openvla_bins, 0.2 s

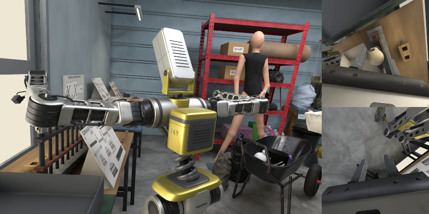R 316 119 1321, -31 95 -4, -33 -15 -93, 45. L -494 90 825, -6 98 18, -79 -16 59, 45. Base. Camera 541, 7 -98 -17

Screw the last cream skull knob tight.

128 128 128 128 128 128 105 128 128 128 133 51 114 104 128 128 128
